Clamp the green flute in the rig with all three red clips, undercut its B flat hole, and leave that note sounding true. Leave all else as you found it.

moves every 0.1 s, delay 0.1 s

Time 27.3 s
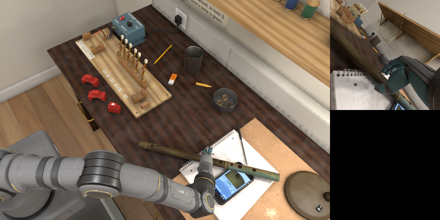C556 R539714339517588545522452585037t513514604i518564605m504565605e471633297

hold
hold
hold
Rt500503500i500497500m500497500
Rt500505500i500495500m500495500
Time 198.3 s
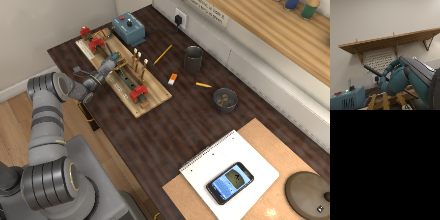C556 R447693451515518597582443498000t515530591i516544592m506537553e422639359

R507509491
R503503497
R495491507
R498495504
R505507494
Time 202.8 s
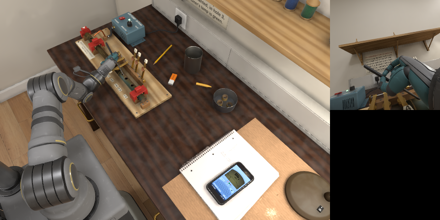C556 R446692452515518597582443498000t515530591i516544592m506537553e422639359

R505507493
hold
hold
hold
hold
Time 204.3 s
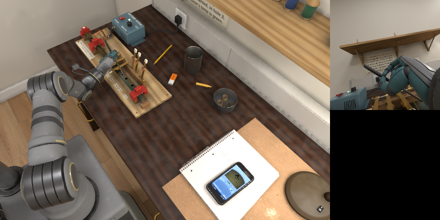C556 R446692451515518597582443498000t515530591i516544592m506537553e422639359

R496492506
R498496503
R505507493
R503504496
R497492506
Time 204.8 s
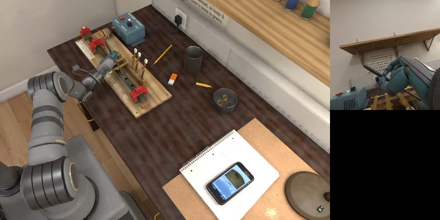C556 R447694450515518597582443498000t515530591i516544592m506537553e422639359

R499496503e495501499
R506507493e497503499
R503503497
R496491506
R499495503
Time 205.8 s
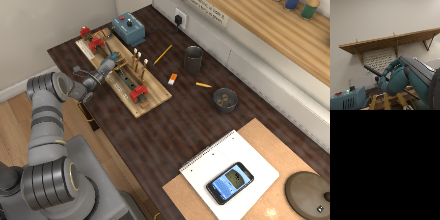C556 R446692452515518597582443498000t515530591i516544592m506537553e422639359

R503503496
R496492506
R499495504
R506507493
R504504496
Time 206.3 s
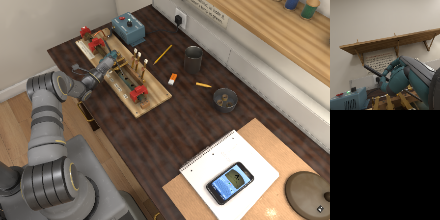C556 R447693451515518597582443498000t515530591i516544592m506537553e422639359

R496492506
R498496503
R505507494
R503503496
R497492507
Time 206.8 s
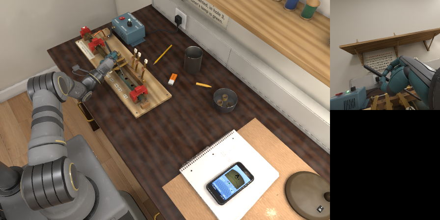C556 R447694450515518597582443498000t515530591i516544592m506537553e422639359

R498495503
R505507493
R503503496
R497492506
R499495503e495500499
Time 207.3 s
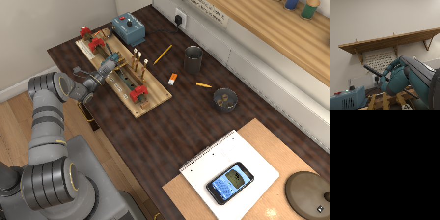C556 R447693451515518597582443498000t515530591i516544592m506537553e422639359

R505507493e498504500
R503503497e498503500
R496492506e498500500
R499495503
R506507493
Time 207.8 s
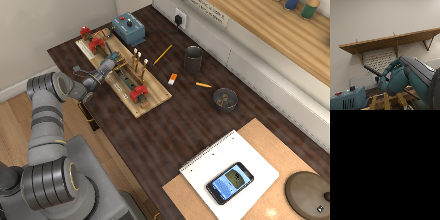C556 R446692452515518597582443498000t515530591i516544592m506537553e421639359

R504504496
R497493506
R496491507
R501500499
R506507493
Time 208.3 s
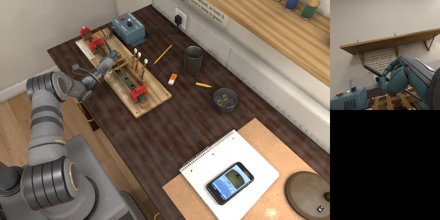C556 R446692452515518597582443498000t515530591i516544592m506537553e422639359

Rt503515493i504485487
hold
hold
hold
hold
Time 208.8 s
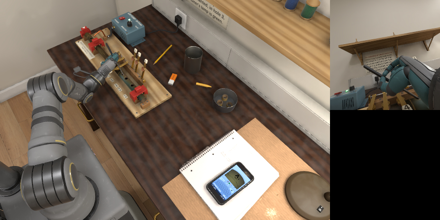C556 R447694450515518597582443498000t515529591i516544592m506537553e422639359

R496493505
R494489509
R500498501
R507509491
R503503496
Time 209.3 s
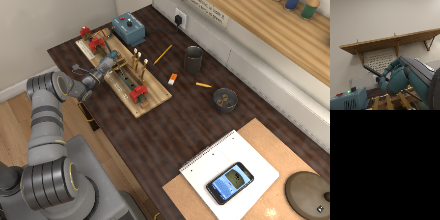C556 R447693451515518597582443498000t515529591i516544592m506537553e422639359

R495490507
R498495504
R505507494
R503504496
R496491506
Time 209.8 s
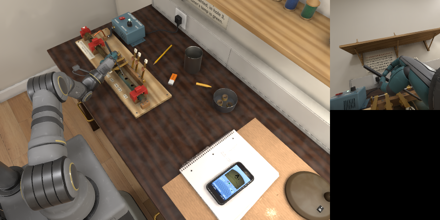C556 R447694450515518597582443498000t515529591i516544592m506537553e422640359

R498495503
R505507493
R503504496
R496492506
R498495503
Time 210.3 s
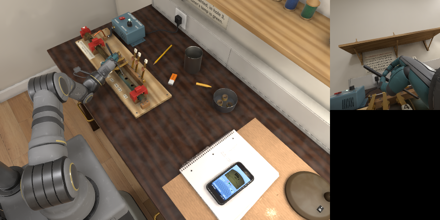C556 R447693451515518597582443498000t515529591i516544592m506537553e422639359

R506507493e498504500
R504503496
R496492507
R498495503t503515491i504485488
R506507493
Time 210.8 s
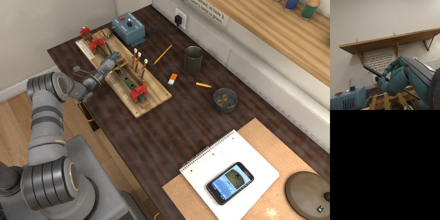C556 R446692452515518597582443498000t515529591i516544592m506537553e421639359

R504503496
R497492506
R498495503
R505507493
R503503496
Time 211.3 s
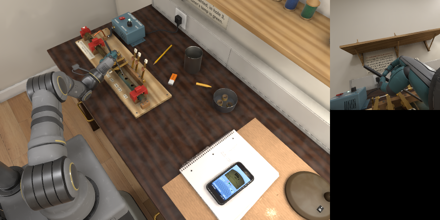C556 R447693451515518597582443498000t515529591i516544592m506537553e422639359

R496492506
R499495503
R506507493
R504504496
R496492507
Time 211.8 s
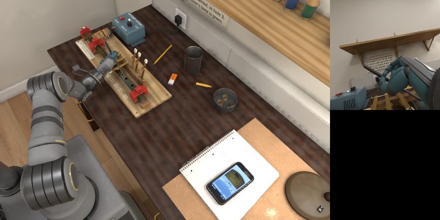C556 R448694450515518597582443498000t515529591i516544592m506537553e422639359

R498495504
R505507493
R503504496
R496492506
R498495503
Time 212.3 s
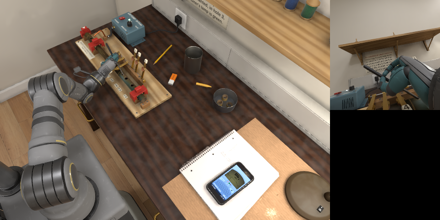C556 R447693451515518597582443498000t515529591i516544592m506537553e422639359

R505507493e498504500
R503503496i503486489e497503500
R496492506
R499495503
R506507493
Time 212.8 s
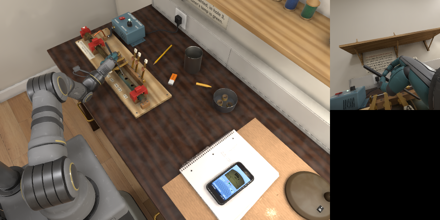C556 R446692452515518597582443498000t515529591i516544592m506537553e421639359

R504503496
R496492506
R499495503
R506507493
R504505496
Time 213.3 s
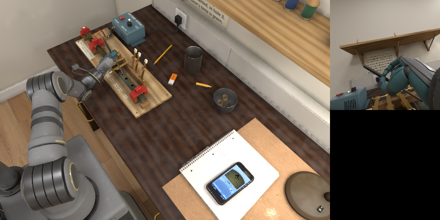C556 R446693451515518597582443498000t515529591i516544592m506537553e422639359

R497493506
R496491507
R501499499
R505507493
R506507493
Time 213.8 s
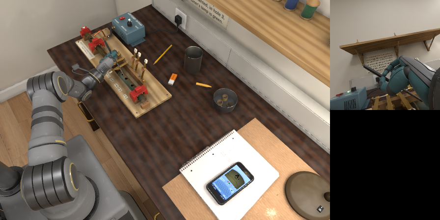C556 R447693451515518597582443498000t515529591i516544592m506537553e422639359

hold
hold
hold
hold
R497493505
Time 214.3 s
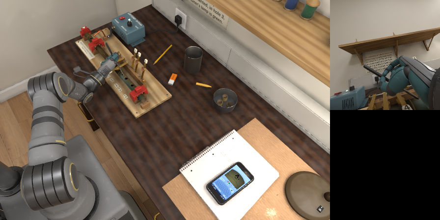C556 R447694450515518597582443498000t515529591i516544592m506537553e422639359

R494489509
R500498501t502516490
R507509491
R503503496
R495491507
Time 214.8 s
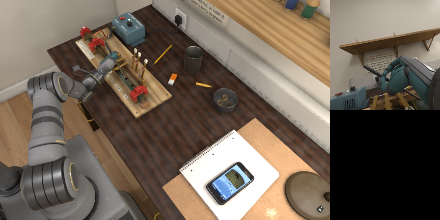C556 R448694450515518597582443498000t515529591i516544592m506537553e422639359

R498495504
R505507494
R503503497e496504500
R496492506e496499499
R498495503
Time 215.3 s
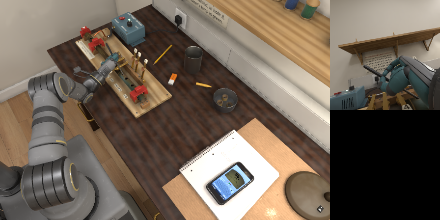C556 R447693451515518597582443498000t515529591i516544592m506537553e422639359

R506506493
R504503496
R497492506
R499496503
R506507493
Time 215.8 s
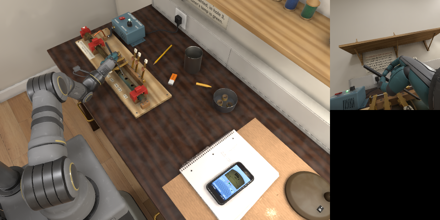C556 R446692452515518597582443498000t515530591i516544592m506537553e422639359

R503503496
R496492506
R498495503
R505507493
R504503496
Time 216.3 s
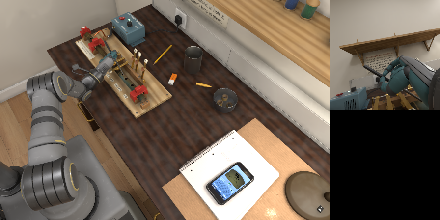C556 R447693451515518597582443498000t515530591i516544592m506537553e422639359

R497492507
R499495504
R505507494
R503504496
R496492506
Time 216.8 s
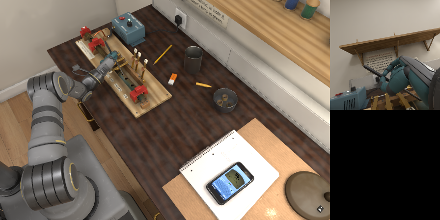C556 R447694450515518597582443498000t515529591i516544592m506537553e422639359

R498496503
R505507493e498504500
R503503496e497503500
R497492506
R499495503
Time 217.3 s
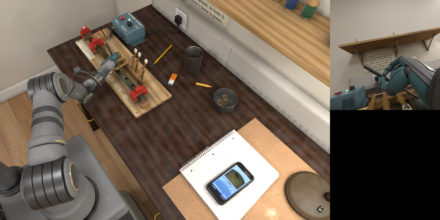C556 R447693451515518597582443498000t515530591i516544592m506537553e422639359

R506506493i503486490
R503503496
R496492506
R499496503
R506507493
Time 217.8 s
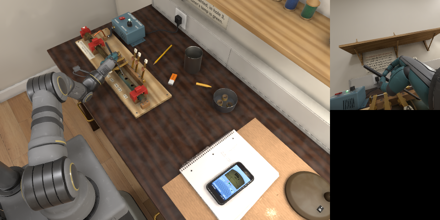C556 R446692452515518597582443498000t515530591i516544592m506537553e422639359

R504504496
R496492506
R498495503
R505507493
R503503496
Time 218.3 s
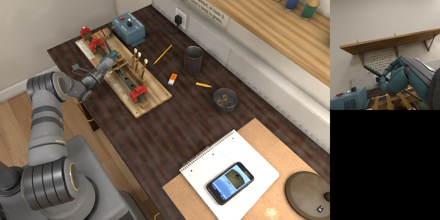C556 R447693451515518597582443498000t515530591i516544592m506537553e422639359

R497492507
R499495504
R506507493
R504504495
R497493505
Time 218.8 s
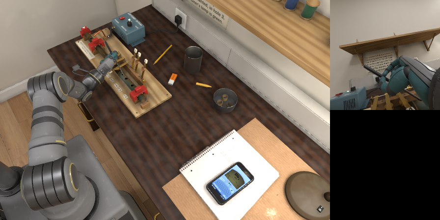C556 R448694450515518597582443498000t515530591i516544592m506537553e422639359

R495491507
R500500500
R505507493
hold
hold
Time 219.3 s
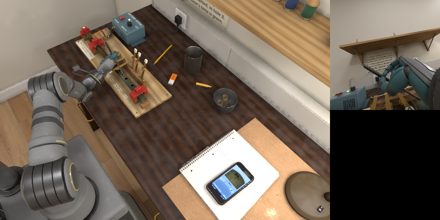C556 R447693451515518597582443498000t515530591i516544592m506537553e422639359

hold
hold
hold
R497493505e494500499
R494489509e495499499
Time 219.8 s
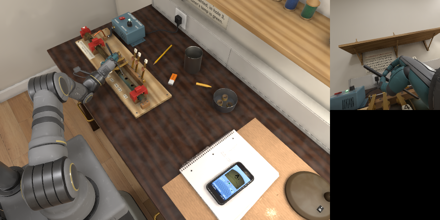C556 R447694450515518597582443498000t515530591i516544592m506537553e422639359

R500498501
R507509491
R503503497
R496490507
R498494504
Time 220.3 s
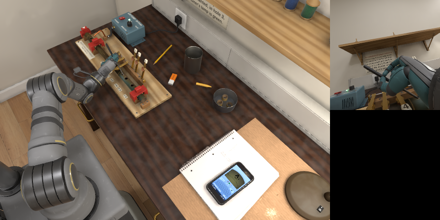C556 R447693451515518597582443498000t515530591i516544592m506537553e421639359

R506506493
R503504496
R496492506
R499496503
R506507493
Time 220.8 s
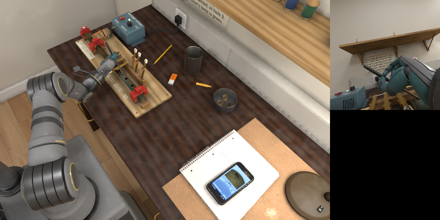C556 R446692452515518597582443498000t515530591i516544592m506537553e422639359

R504504496
R496492507
R498495504
R505506493
R503503496t502516489i503487491
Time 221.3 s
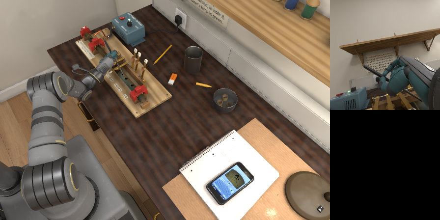C556 R446693452515518597582443498000t515530591i516544592m506537553e422639359

R496492506
R498496503
R506507493
R504503496
R497492506
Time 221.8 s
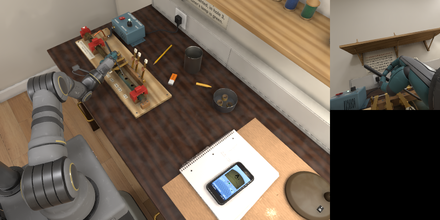C556 R447694450515518597582443498000t515530590i516545593m506537553e422639359

R498495503e495500499
R505507493
R503503496
R497492506i503485489
R499495504
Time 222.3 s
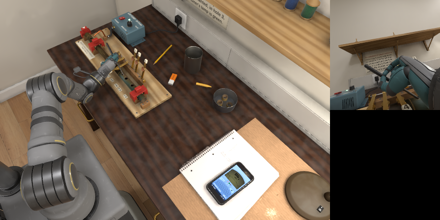C556 R447693451515518597582443498000t515531590i516545593m506537553e421639359

R505507494
R503503497
R496492506
R499495503
R506507493
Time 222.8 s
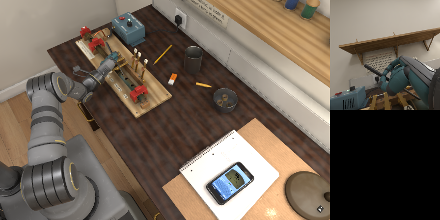C556 R446692452515518597582443498000t515531590i516545593m506537553e421639359

R503503496
R497492506
R499495503
R506507493
R503504496
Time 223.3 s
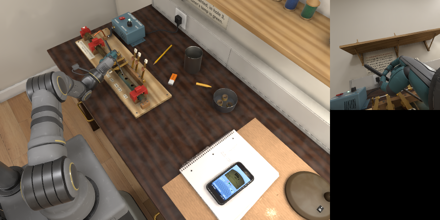C556 R446693451515518597582443498000t515531590i516545593m506537553e422639359

R496492506
R499496503t501514491
R506507493
R504503496
R496492506
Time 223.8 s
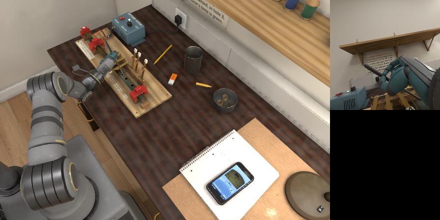C556 R447694450515518597582443498000t515531590i516545593m506537553e422639359

R498495503
R505507493
R504504496t501514492i503484488
R497493506
R496491507
